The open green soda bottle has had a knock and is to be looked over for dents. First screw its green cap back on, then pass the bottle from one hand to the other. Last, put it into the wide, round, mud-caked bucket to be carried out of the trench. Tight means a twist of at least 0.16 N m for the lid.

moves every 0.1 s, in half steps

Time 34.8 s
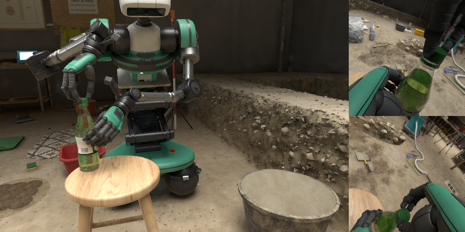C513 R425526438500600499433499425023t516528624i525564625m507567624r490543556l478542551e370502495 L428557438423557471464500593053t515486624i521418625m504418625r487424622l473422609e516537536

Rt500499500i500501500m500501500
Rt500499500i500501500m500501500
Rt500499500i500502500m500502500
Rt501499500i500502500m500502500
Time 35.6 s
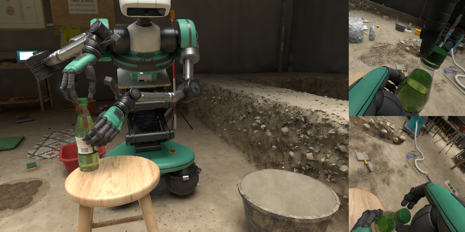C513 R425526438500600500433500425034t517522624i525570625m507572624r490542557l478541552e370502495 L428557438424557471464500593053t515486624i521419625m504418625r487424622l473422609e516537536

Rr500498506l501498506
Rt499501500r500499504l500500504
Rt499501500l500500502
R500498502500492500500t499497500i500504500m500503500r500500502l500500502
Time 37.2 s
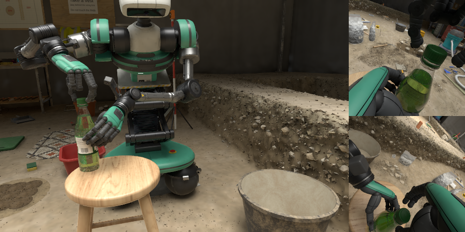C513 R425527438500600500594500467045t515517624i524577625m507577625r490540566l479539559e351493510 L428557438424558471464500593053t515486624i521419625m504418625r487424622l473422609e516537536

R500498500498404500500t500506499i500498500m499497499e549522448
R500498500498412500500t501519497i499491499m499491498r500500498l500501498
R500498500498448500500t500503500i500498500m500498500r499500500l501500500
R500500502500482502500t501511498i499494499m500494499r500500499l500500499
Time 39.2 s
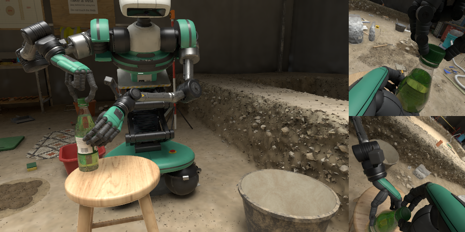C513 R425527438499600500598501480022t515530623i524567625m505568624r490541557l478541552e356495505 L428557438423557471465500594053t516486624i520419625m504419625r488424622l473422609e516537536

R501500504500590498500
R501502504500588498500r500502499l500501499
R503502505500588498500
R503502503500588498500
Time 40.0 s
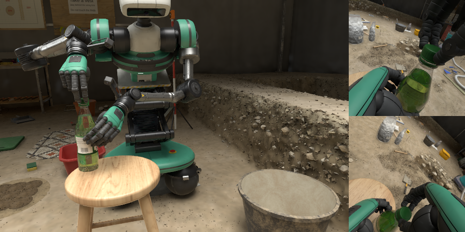C513 R426528439501600500514500401022t515530623i524567625m505568624r490543556l478542551e352494509 L428557438423557471464500593053t515487624i520419625m504419625r488425622l473422609e516537536

R502504498502586500500
R502504498502570500500
R500504500502554502500
R500504502502546502500
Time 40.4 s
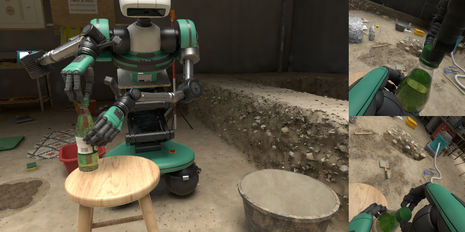C513 R426528439501600499459499409021t510531623i525566625m505568624r490543556l478542551e362501501 L428557438423557471465500594053t515487624i520419625m504419625r488425622l473422609e516537536

R500502500504540501500t510535484i496483494m501481492
R500504500504530501500
R500500500500498500500 L500500500500500500500
Rt514535484
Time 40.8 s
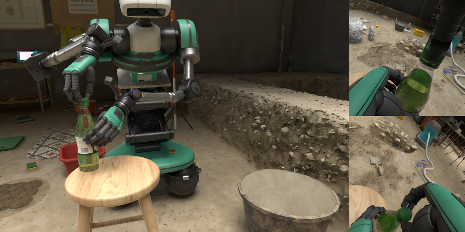C513 R426528438501600499448499415022t509530623i524566625m506569624r490543556l478542551e366503498 L428557438423557471465500594053t515486624i520419625m504419625r488425622l473422609e516537536

hold
hold
hold
R500500502500502500500
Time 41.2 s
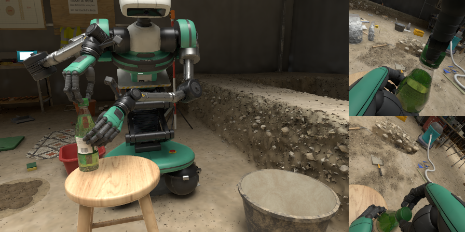C513 R426528438501600499451499413023t512530623i524566625m506569624r490543556l478542551e366503499 L428557438423557472465500594053t515486624i520419625m504419625r488425622l473422609e516537536

R500500500500516500500
R500502500500534498500t512535483
R502502500502530498500
R502500500502516500500
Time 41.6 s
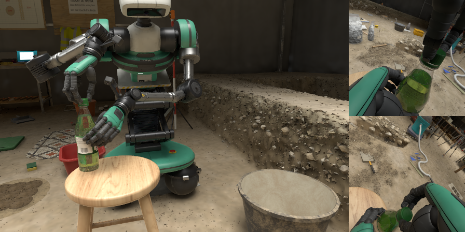C513 R426528438501600499437500423022t513530623i524565624m507569624r490543556l478542551e370505496 L428557438423557472465500594053t514486624i520419625m504419625r488424622l473422609e516537536

hold
hold
Rt508524491i498489497m499486496e492486498 Lt501477496i500513499m500508499r500502500
Rt502506498i499497499m500496499 Lt500494500i500503500m500502500r500501500
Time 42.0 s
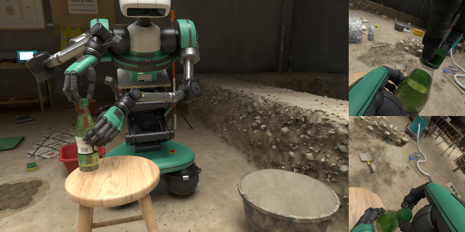C513 R426528438500600499436499423022t513530623i524565624m506569624r490543556l478542551e370504496 L428557438423557472466500594053t514487624i520419625m504419625r487424622l473422609e516537536

Rt500499500i500501500m500501500 Lt500501500i500499500m500499500r500499500l500499500
Rt500499500i500502500m500501500 Lt500501500i499499500m500499500r500499500l500498500
Rt500499500i500502500m500502500 Lt500501500i499498500m500498500r500498500l500497500
R500500500500500500500t501499500i500503500m500502500 Lt500501500i500498500m500498500r500497500l500497500
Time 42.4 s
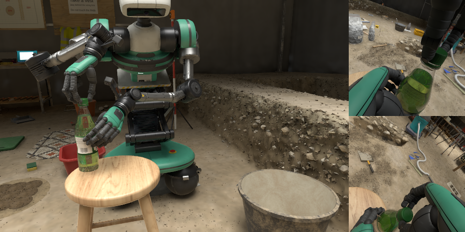C513 R426528438501600499436500423028t513527624i524568624m506572625r490543556l478542551e370503496 L428558438423557471465500594059t514490624i520416625m504416626r487422622l473420609e516537536

Rt501491500i500508500m500507500r500499502l500499501 Lt500507500i500494500m500494500r500490500l500491500
Ri500509500m500508500r500496504l501497503 Lt500511500i501489500m500489500r500485500l500489499
Rt501493501i500506501m500508501r500499505l500499504 Lt500510500i501490500m500489500r500486500l500490498
Rr500499503l501498504 Li501495500m500495500
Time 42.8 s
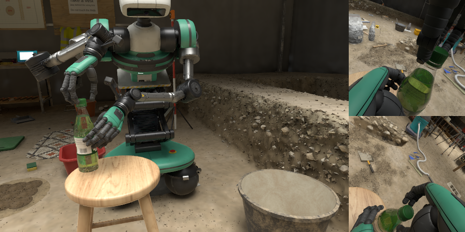C513 R426528438501600499436500423044t514519624i524576625m506580625r490540559l478540554e370503496 L428558438423557471465500594079t514500625i521406625m504406626r487408622l473409608e516537536

Ri500499500m500499500r500501505l501499505 Lt501501500i501500500
Rt501500500i500499500m500495500 Li500501500
R500494502t501498500i500502500m500497500 L505496503t500502500i500499500m500499500r500498500l500498500
R500480502r500500502l500500501e494476492 L519486508t500502500i500498500
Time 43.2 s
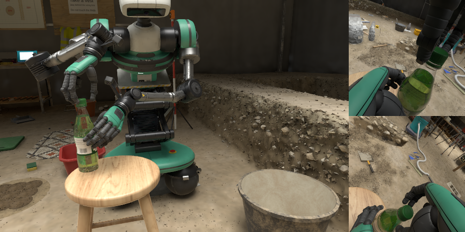C513 R426527438501600499436500423046t515517624i524577625m506579626r490541564l479539558e370503496 L429557438423557471465500594083t515502624i521405625m504404626r487404622l472405607e516537536

R495468503498500498500t500495500i500504500m500502500l500500501e482462496 L538476515t500504500i500496500m500496500r500496500l500496498
R485468511492498488500t500495500i500505500m500504500r500499501e461470516 L557462521t500504500i500495500m500495500r500495500l500494497
R474478517486496480500i500503500m500502500r500499501e441482542 L570450524500500498500
R466498521483496476500t500494500i500506500m500505500e428484563 L575440523504502493500t500504500i500497500m500496500r500496500l499496498
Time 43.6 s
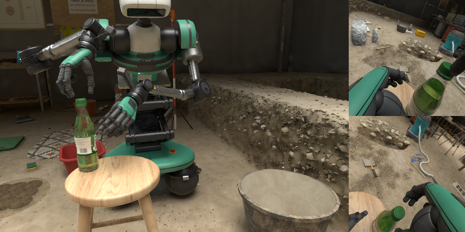C513 R424522440508599494437500422054t515513624i524581625m506581626r490540566l478539559e362497499 L440550442424558471465500593092t515507624i521399625m504400626r487399622l472400604e528539539

R466510521482496473500t500497500i500503500m500503500e420472578 L575424515505504489500i500498500r500497500l500498499
R466522521482496471500t500493500i500507500m500507500 L572420510505506487500
R469528518480496471500t500497500i500502500m500503500 L570418506506506483500t500502500i500499500m500498500r500499500
R472534516480496471500t500493500i500507500m500507500 L569414505506506481500t500501500
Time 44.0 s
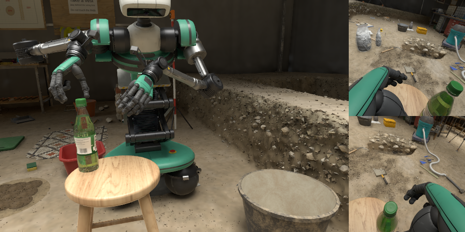C513 R417527444531593478440501420066t515506625i524587625m506588626r490540566l479539559e346488517 L457532445430567476468500595096t515510624i521397625m504397626r487396622l472398603e541532535

R476538517480494473500t500497500i500503500m500503500 L567414505506508483500t500501500r500499500l500499500
R478542515480494473500t500492500i500507500m500507500 L565418505506508483500e546448470
R480544514482494471500t500496500i500503500m500503500 L559426503506506485500e539450472
R483546511482496471500t500492500i500507500m500508500 L545442502503504486500i500498499
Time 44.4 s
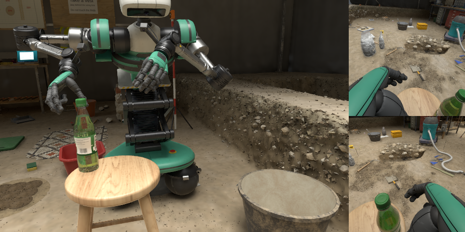C513 R413536446549580467443501418080t515499625i524594625m506594626r490540566l479539559e339473531 L470516447437576482473500596096t515510624i521398625m504396626r487396622l473398604e550522529

R486544509482496471500t500496500i499504500m500504500 L530460503502502492500
R490540508483496474500t500493499i499505500m500508499 L514480501501502496500
R492534506486496478500t500496500i500504500m500504500
R497524503489496483500t500495499i500505499m500505500 L500500500i500496499
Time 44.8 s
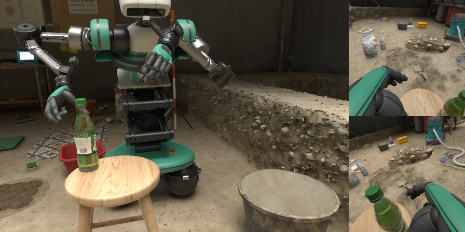C513 R411544447563566460446501416096t515491624i524602625m507602625r490540566l479539559e339470533 L473512447439578484474500597096t515510624i521400626m504396626r487396622l473398604e552519528

R500514502492498490500
R500506502495500495500
Ri500501500
hold
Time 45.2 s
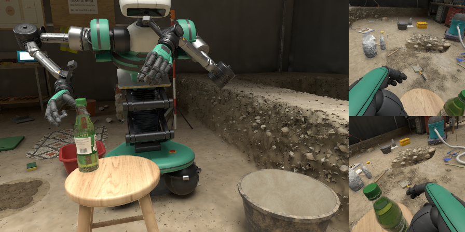C513 R411545447566563459447500415096t515490624i524604625m507604626r490540566l479539559e339471533 L473512447439578484474500597096t515510624i521396625m504396626r487396622l473398604e552519528

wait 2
Rr500500502
Rt501499500i499501500m499501500r499500518l501498509
Ri498501500m498502500r498514543l500504531
Rt500499500i498501500m498502500r495551551l496531547
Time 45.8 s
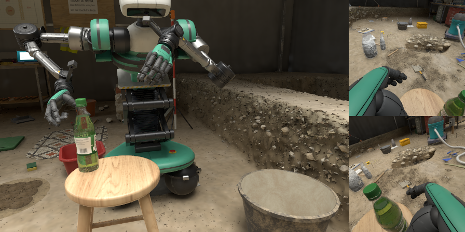C513 R411545447566563459447500415096t515489623i523605624m506605626r489540588l480537573e339471533 L473512447439578484474500597096t515510624i521396625m504396626r487396622l473398604e552519528

Rt500499500r498564534l492561533
Rr500544511l493555511
Rr501522499l497535494
Rr501509498l500513494
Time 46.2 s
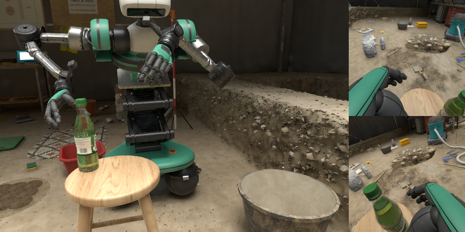C513 R411545447566563459447500415096t515488623i521604625m504606626r487600623l472595606e339471533 L473512447439578484474500597096t515510624i521396625m504396626r487396622l473398604e552519528

Rl501506497
Lr500503500
Lt500501500i501499500m501499500r500523498l500511504
Li502498499m502498499r502556479l504542502
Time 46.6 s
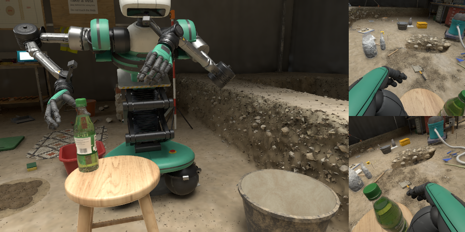C513 R411545447566563459447500415096t515488623i521604625m504606626r488607621l472605602e339471533 L473512447439578484474500597096t515511623i521396625m504396626r487404622l473402605e552519528

Lt500501499i502498499r503557454l507560478
Lt500501500r501534450l505546454
Ll501517458
Li501496499r501501492l499500478
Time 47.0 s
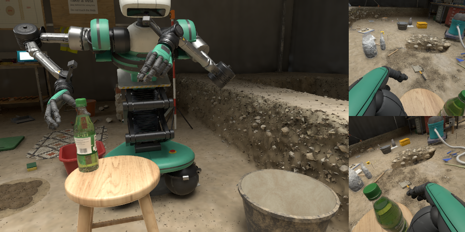C513 R411545447566563459447500415096t515488623i521604625m504606626r488607621l472605602e339471533 L473512447439578484474500597096t515512623i523398626m506394625r489460570l479462568e552519528

Lr501500498l500499493
R502502498t500501501i499500500m500499500r500498500l500499501 Lr500500497l501500497
R512514491 Ll501500498
R523528481t500504501i500498500m500497499r500496500l500498501 Lr500500498
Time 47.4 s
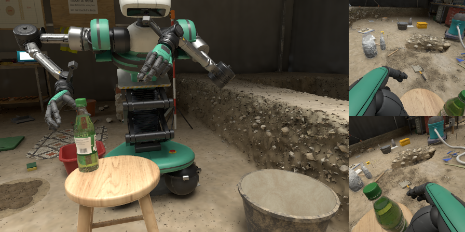C513 R412546446566563459447500415096t515488623i521604625m504605626r488605621l472603603e339473532 L473512447439578484474500597096t515512623i524395625m506394625r490460567l479461560e552519528

R530536476t500507502i500496501m500498500l500498501
R533536475t500503501i500499500r499497500l500498501
R532530479t500505500i500496500m500495500r499495500
R529522482i500495500m500492500r500495500l500497502
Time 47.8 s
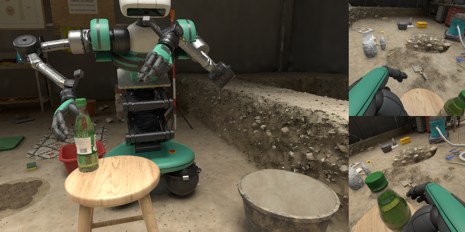C513 R418553441566563459447500415094t515493624i521601625m504603625r487602621l472601604e341486526 L473512447439578484474500597096t515512623i524395625m506394625r490460566l479461560e552519528

R524518485t500503500m500495500r500494500l500495503
R521514488i500496500m500495500r500495500l500494503
R513508495l500497501
Rt500500499l500498501
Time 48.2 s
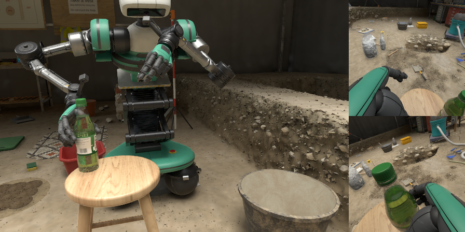C513 R423557438566563459447500415082t515497625i521594626m505594625r487594621l472595607e344492523 L473512447439578484474500597096t515512623i524395625m506394625r490460566l479461560e552519528

Rt500502500i500501500
Rt500508501i500496500m500497500r500494500l500496501
Rt500502500i500497500r500496500l500496501
Rt500503500i500496500m499495500r500495500l500496501
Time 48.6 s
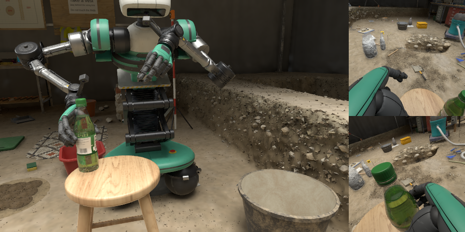C513 R423557438566563459447500415074t515502625i521591626m505592625r487590621l472590609e344492523 L473512447439578484474500597096t515512623i524395625m506394625r490460566l479461560e552519528

Ri500496500m499495500r500495500l500493501
Rt500502500i500496500m500495500r500495500
Rt500503500i500496500m500495500r500495500l500495500
Ri500501500m500495500r500495500l500496500
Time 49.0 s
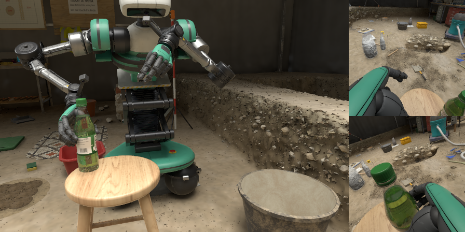C513 R423557438566563459447500415067t516504625i521587625m504586625r487583621l472583609e344492523 L473512447439578484474500597096t515512623i524395625m506394625r490460566l479461560e552519528

Rm500501500r500495500l500496500
Rt499503500m500501500r500495500l500495500
Rr500495500l500496500
Rr501500500l500496500
